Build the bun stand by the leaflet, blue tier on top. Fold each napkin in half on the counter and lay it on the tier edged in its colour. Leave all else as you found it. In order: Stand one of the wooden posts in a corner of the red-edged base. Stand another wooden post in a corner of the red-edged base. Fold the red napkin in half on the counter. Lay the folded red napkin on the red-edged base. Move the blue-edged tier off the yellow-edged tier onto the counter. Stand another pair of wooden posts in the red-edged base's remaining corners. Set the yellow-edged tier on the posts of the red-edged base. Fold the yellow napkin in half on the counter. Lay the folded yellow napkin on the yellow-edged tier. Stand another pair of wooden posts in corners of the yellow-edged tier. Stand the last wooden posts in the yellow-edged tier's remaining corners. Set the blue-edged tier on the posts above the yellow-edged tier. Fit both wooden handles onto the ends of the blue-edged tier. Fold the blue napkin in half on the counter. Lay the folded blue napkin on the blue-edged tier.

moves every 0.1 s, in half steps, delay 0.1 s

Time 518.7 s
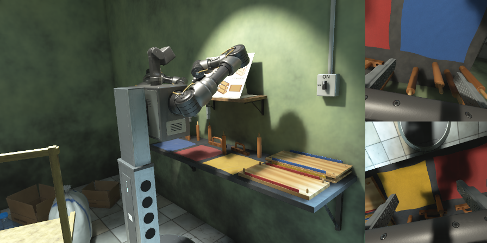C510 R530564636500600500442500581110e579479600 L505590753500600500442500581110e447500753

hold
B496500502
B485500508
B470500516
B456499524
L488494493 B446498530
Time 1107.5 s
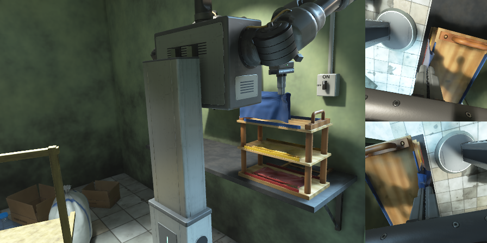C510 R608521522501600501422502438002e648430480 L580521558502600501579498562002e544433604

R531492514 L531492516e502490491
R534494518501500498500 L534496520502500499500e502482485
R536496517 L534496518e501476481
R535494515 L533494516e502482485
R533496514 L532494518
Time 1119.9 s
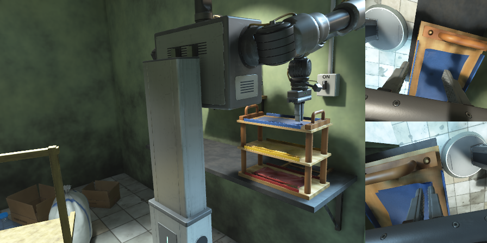C510 R626553522501600501421501438009e659454480 L587536564506600505578492562071e549438603

R500516500 L480482501499500502508
R500516500 L480482501
R498516501501500502500 L482482501499500502508
R498512501 L481482499
R500508500 L481484499497500503508
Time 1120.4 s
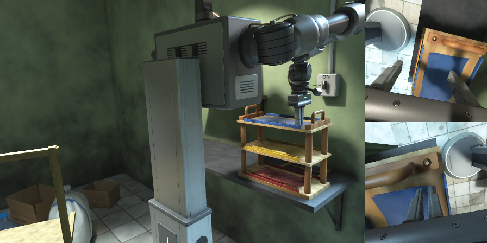C510 R626557522500600500421500438009e659457481 L583532564505600504579494562087e545435605

R500504500 L479486500
L480488501
R500498500 L482488503499500502500
R500492500 L484490500499500502506e486486502
R500488500 L485492500499500502500
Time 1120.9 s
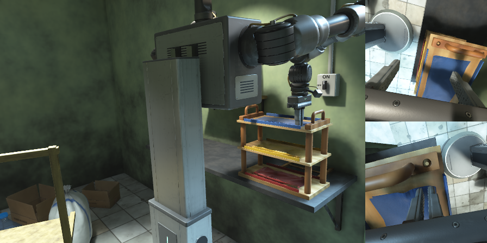C510 R626557522500600500421500438009e659457481 L578528565503600502579496562101e541432607

R500484500 L487492497
R499482498 L487492497499500502500
R499480498 L487494499499500502506
R500482500498500501500 L488494501
R501482502 L487494499498500501503
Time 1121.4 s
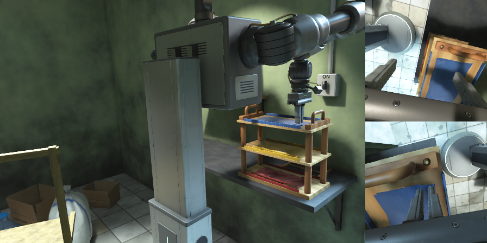C510 R626553522500600500421500438009e659454480 L575527564501600501579498562107e539431607

R500482500 L487494499
R498482501e495480497 L487494499499500502500
R498486501 L489494499
R500490500 L491494498
hold
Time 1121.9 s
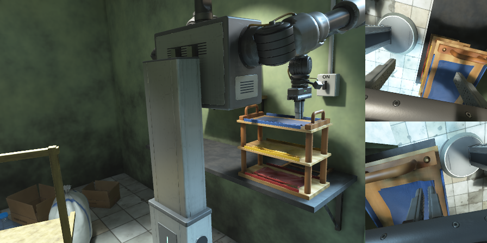C510 R626549522500600500421500438009e658450479 L571525564500600500579500562110e536430608

R500498500
hold
hold
R498490499500500500510
R495482495500500500521
